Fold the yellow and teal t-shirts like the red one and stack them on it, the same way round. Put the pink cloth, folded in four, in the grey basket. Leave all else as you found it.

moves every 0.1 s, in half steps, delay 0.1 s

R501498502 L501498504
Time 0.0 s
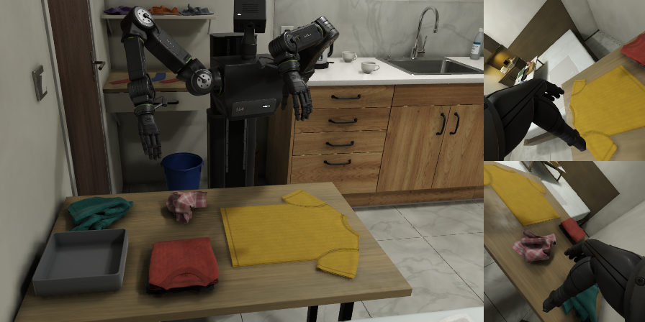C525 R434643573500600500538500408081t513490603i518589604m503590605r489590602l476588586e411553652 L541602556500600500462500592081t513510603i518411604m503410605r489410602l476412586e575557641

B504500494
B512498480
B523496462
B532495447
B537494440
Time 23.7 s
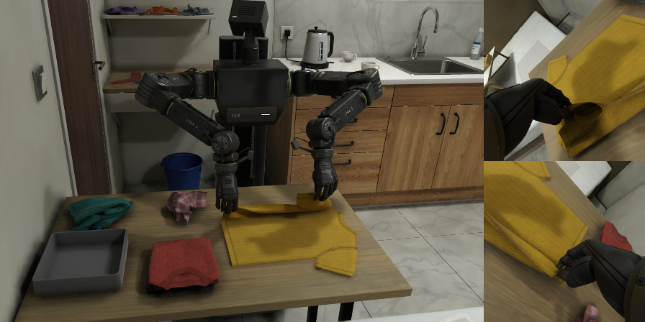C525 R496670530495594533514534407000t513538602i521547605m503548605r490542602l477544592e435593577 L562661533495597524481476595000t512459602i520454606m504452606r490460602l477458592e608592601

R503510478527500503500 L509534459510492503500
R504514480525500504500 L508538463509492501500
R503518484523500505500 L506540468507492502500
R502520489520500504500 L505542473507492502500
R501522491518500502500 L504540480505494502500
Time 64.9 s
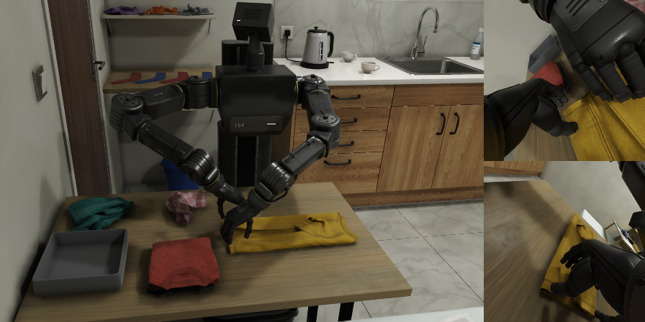C525 R497674526500600500600500508039t513514604i518565605m503565605r490565602l477567592e417606561 L502674499500600500598500522039t512486604i518435605m504435605r489434603l477433592e568618560

L505496502
R503498503
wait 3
R501500502 L503500501
R501502502 L503502501
R503506501 L503506503498502501500
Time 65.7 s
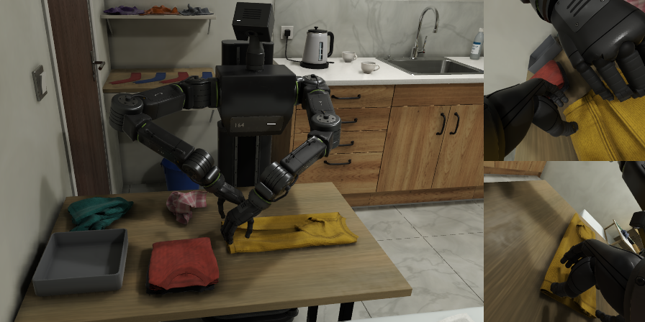C525 R498674526500600500600500508039t513514604i518565605m503565605r490565602l477567592e417606561 L502674499500600500598500522039t512486604i518435605m504435605r489434603l477433592e569618560

R503510501499498498500 L505510502
R503516501 L507514502499502503500
R501520502 L507520502499502503500
R501522502501498497500e505512496 L507522502
R501522502e510510492 L505524502499502503500
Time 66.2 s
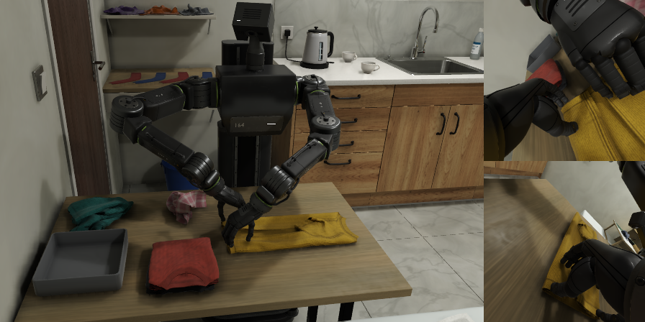C525 R498677526501600500600499508039t513514604i518565605m503565605r490565602l477567592e417608561 L503677499499600500598501520039t512486604i518435605m504435605r489434603l477433592e569620561

R501520502 L505520502
R501518502 L503518503
R501512502 L503512503
R503508501 L501508504
Lt500499500
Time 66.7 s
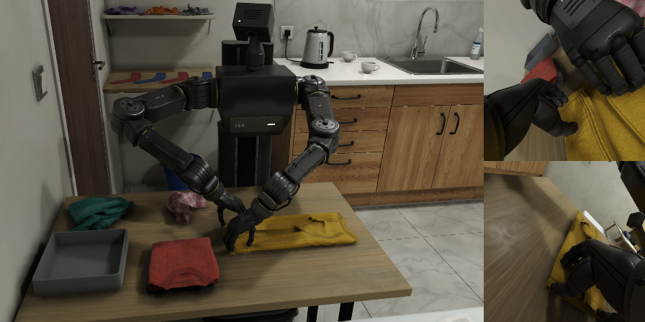C525 R498680526502600500600498509039t513514604i518565605m503565605r490565602l477567592e418609561 L503680498498600499598502520039t512487604i518435605m504435605r489434603l477433592e568623561

hold
R501504502
Lt501499500
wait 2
R503504501t500503500i500499500m500499500r500496500l500496500 L503504503t501497500i500502500m500501500r500505500l500505500
Rt501512498i500494499m500497499r500494500l500494500 L505504502t501488498i500506499m500503499r500506500l500506500
R504504501t502523495i500488498m500494499 L508504504t502477495i500512498m500506499
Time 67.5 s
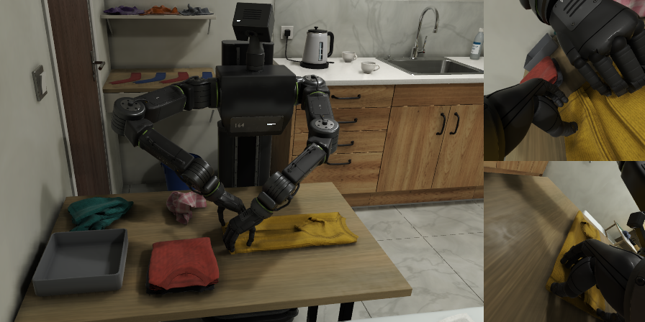C525 R498681526502600500600498509038t513514604i518565605m503564605r490564602l477565592e418609560 L503681499498600499598502520038t512486604i518436605m504436605r489437603l477435592e568623561

R507504502t503532489i499483496m500491497r500496500l500496500 L508504504t504468489i500517496m500509497r500503500l500503500
R507502502i499486496m500491498r500496500l500496500 L508502504t503474490i500515496m500509498r500504500l500504500
R507500502t501513495i500490498m500492499r500494500l500494500 L508500504t502486495i499510498m500508499r500506500l500506500
R508498504t500502500i500494499m500495500r500495500l500494500 L508498504t500498500i499506499m500504500r500506500l500506500
Rt499500502r500495500l500495500 L508498504t500501502i500505499r500505500l500505500
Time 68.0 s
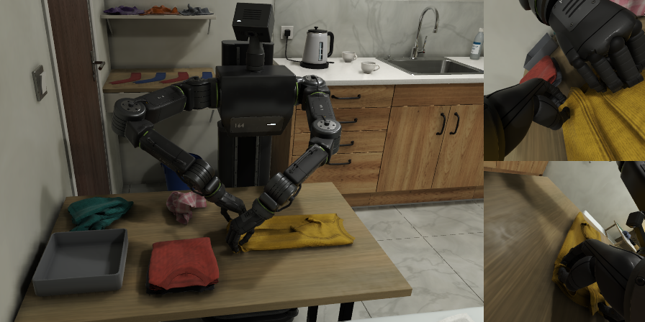C525 R499681526502600501600498509002t515540598i517553603m503554603r490556602l477557592e419610560 L504681499498600499598502520000t514460598i517448603m504446603r489444603l477443592e570623561

R507500502t499498502i500495499m500497500r500496500l500496500 L508500504t500503503i500504500m500502501r500505500l500505500
R507500502t499497503i500497500m500498501r500496500l500496500 L508500504t500505503i500503500m500501501
R507500502t499496502i500498500 L508500504t500505503i500502500l500503500
R507500502t499498501i500498500r500497500 L508500504m500501500r500503500l500502500
R507502502t499500501i500497500m500498500r500497500l500498500 Lt500503501l500502500
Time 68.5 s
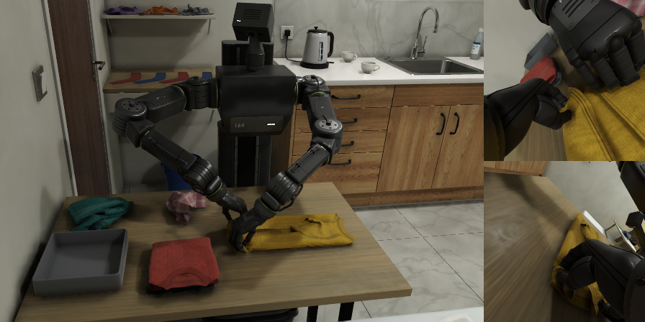C525 R500681526502600501600498509003t514536601i517551604m503551604r490550602l476551592e419610559 L505681499498600499598502520005t514466602i517449604m504448604r489450603l477449592e571623561

R507502502t500502500 L506500504t499500500i500502500m500502500
R507502502t500508497i500494498m500497499 L508500504t500494498i500505499m500503500
R507502502t501512495i500492497m501495498r500498500l501498500 L508500504t501489496i500508498m500504499
R508502504 L508500504t502482492i499512496m500506498r500501500l500501500
R508502504 L508500504t502485493i499510496l500502500
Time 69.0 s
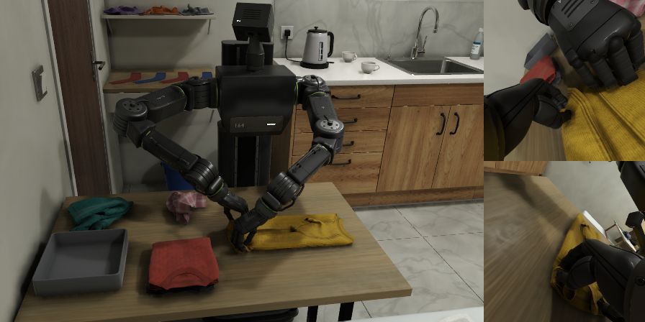C525 R501681526502600500600498509001t514536601i518549604m503549604r490547603l477549592e420610559 L506681499498600499598502520000t513464601i518451604m504450604r489452603l477451592e572623561

Ri499492497m500496499 Lt502487494r500502500
Lt502489495i500509497m500504499l500502500
Rt500510496i499492498r500499499l500499500 Lt501492497i500508498m500503499
Rt502518491i500487495m500494497 Lt502484493i500512496m500505498
Rt502521489i500485494m500493497r500499500 Lt503479489i500516494m501507497r500501500
Rt503522488r500499500 Lt503478488m501508497r500502500l500501500
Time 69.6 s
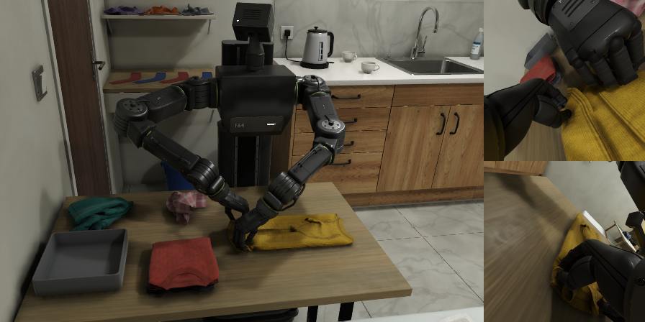C525 R501681526502600500600498509000t514536602i518549605m503549604r490546602l477547592e420610559 L507681499498600499598502520000t513463602i517451605m503452604r489454603l477453592e573623561

Rt502522488i498485494m501492497l500499500 Lt503478487i499517493
Rt502522488r500498500 Lt502478488m500507497l500502500
R501502502 Li495516493m500507497r500501499
Rt503523487i499484493l500499500 Lr500501500
Rm500492496 Lt503481489m501508497r500501500l500501500
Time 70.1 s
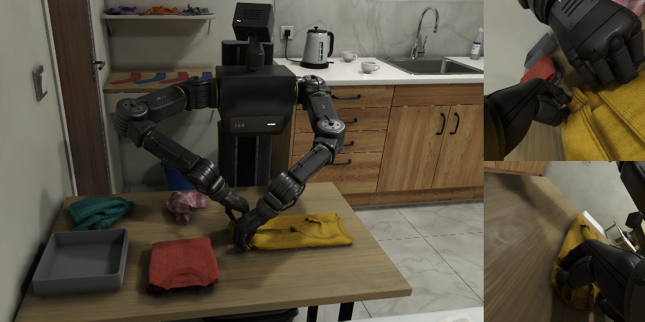C525 R502681526502600500600498509000t514536602i518549605m504548605r489545603l477546592e420610559 L507681499498600499598502520000t513459600i523454605m503453604r489457602l476455592e573623561

Lr500501500
Rm500491496r500499500 Li495516493
Lt504481489r500501500
Ll500501500
Rl500499500 Lm500509496
R503500501 L503500503r500501500
R503496503 L503496503t504480488
R505490502499500503500 L505488502
R510480503499500504500 L507478502501500502500i495516493
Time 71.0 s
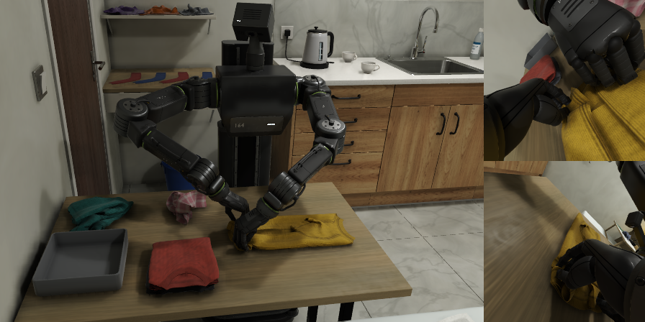C525 R502681526502600500600498509000t515536602i521548605m504549605r489544603l477545592e420609559 L507681499498600499598502520000t512458601i522453605m503454605r489459602l476457592e573623561

R514468504498500507500r500499499 L511466502499500504500
R519456506498500507500 L516456503i496517492e523474498
R525448506499500509500 L521448505498500507500i500519492l501501500
R530442507499500509500 L525440506498500507500
R536438506500500511500e529454486 L532438508499500509500m502510495r500501500
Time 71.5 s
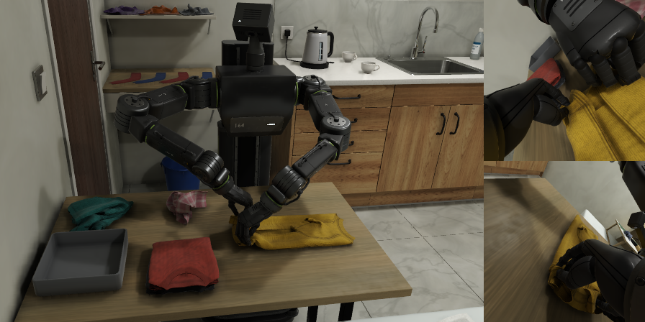C525 R504675526498600500600502509000t515537602i522548605m504549605r489543602l477545592e422605557 L509675499496600499598504520000t511458600i519452606m502453606r489459602l477457592e577619561

R541434507500500511500e535452484 L539434508498500511500
R543436508500500511500e542454481 L544436510498500511500t506480488
R546440510500500511500e543454483 L548440509498500511500
R550446510498500511500 L550446510498500511500
R553452511498500511500 L555452511500500511500
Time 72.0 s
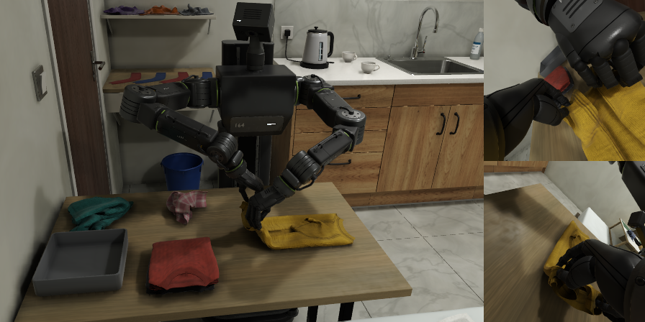C525 R511663527491600499599509509000t515537602i522548605m504549605r489543602l477545592e428596554 L516663500489599497597511520000t511458600i518452606m503453606r489460602l477458592e588614562

R557456512500500511500 L559456511500500511500
R562460512500500511500 L563460512498500511500
R566462513500500511500 L566462513498500511500
R570464514497500510500 L569466514497500510500
R572470513497500510500e578470486 L570470514499502509500
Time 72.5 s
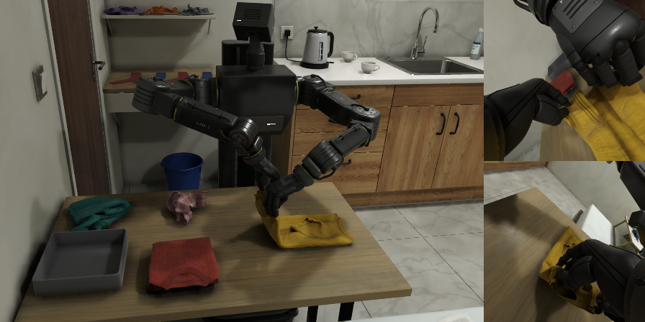C525 R522654529483599499598517509000t515537602i522548605m504549605r489543602l477545592e440589551 L527654502482598496596518520000t511458600i518452606m503453606r489460602l477458592e600613566

R572476513499500509500e583474488 L572476513500500511500i498519491
R572482513499500509500 L572482513500500511500e548506530
R570490514499500509500 L572490513498500511500e546508528
R570498514499500509500 L570498514498500511500
R570506514499500509500 L570506514497500510500
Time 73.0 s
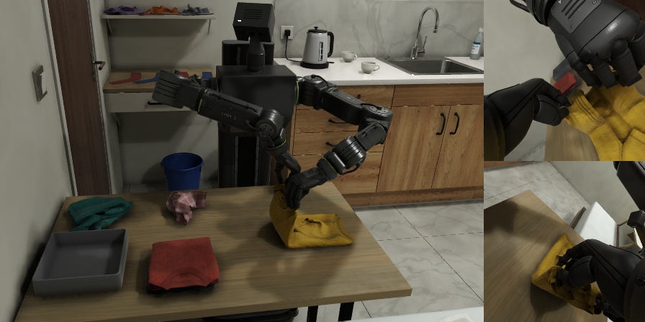C525 R536650531477597498597523509000t515537602i522547605m504549605r489543602l477545592e455584549 L541650504475597495595525519000t511458600i518452606m503453606r489460602l477458592e611614572

R570514514499500509500 L570514514497500510500
R570520514499500509500 L572520513497500510500
R570524514499500509500 L570524514498500511500
R570528514497500510500t502523488 L570528512500500511500
R566530513e585520506 L566530513500502511500
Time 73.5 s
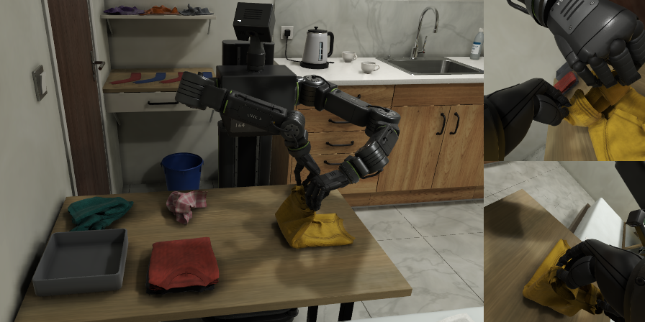C525 R550652533470595498595530509000t515537602i522547605m504549605r489543602l477545592e471585548 L555652506468595493593533519000t511458600i518452606m503453606r489460602l477458592e619619579

R562532512498500507500e579526508 L563532512499502509500
R559534511498500505500m500490496r500499500e572538507 L559536511499500509500
R555538511498500505500t502523487i495484493l500499500e565552505 L555538511499500509500
R553542511e556564504 L552544509498500507500
R546544511499500503500r500499500e548568504 L546544510498500507500
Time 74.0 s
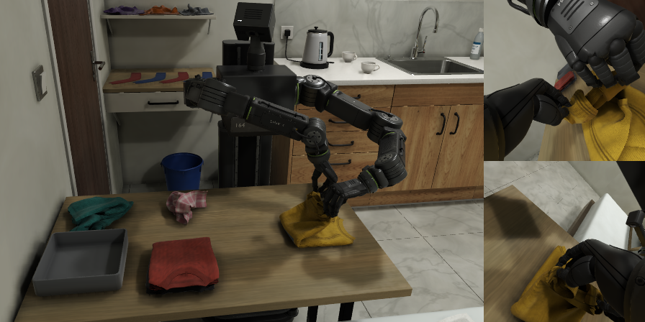C525 R562659535465594497593535509000t515538602i522548605m504547605r489543602l477544592e486591549 L567659508462592493590539518000t511458601i518452606m503453606r489460602l477458592e623624584

R539544510499500503500i494483493m500491496e542566506 L541544509498500505500
R530540508r500499500e541554507 L532538508498500505500
R523532507499500503500l500499500e530546508 L523530507
R515522505t502523487r500498500e519536506 L517522505499500503500
R508512504m502492496
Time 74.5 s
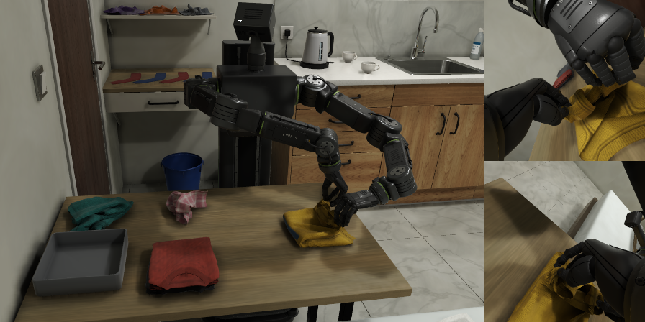C525 R570667536463593497592537509000t514539602i525545605m502545605r489542602l477543592e494602550 L575667509458590491589543518000t511458601i518452606m503453606r489460602l477458592e624629587

R503506501l500499500 L503506503
Rm501491496
L499500503
hold
Rt503523486
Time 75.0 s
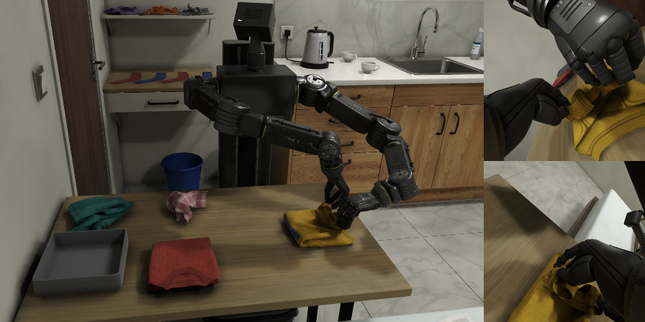C525 R572669536463593496592538509000t514540602i525545605m502545605r489540602l477542592e496605550 L577669509457590491588544517000t511458601i518452606m503453606r489460602l477458592e624629587

Rm502491496
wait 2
R494498502l500499500 L494498502
L494498500
hold
L496498501
hold
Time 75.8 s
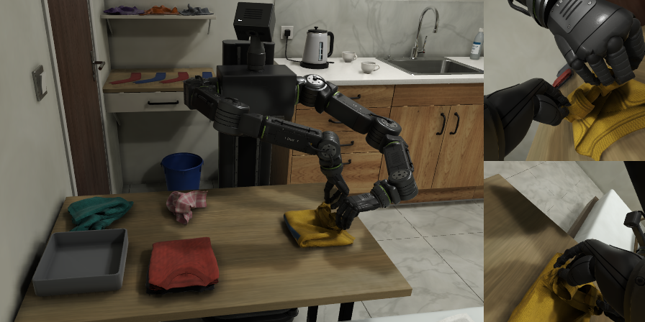C525 R571669536463593496592538509000t514540602i525545605m503545605r489540602l477541592e495605550 L576669509457590491588544517000t511458601i518452606m503453606r489460602l477458592e624630587

hold
R499502503 L498504501
R501508504e504520501 L499508498
R503512503e509524501 L501512496
R504514505e508530504 L500514494e488506491
R504516505e508530504 L500514494e487504486
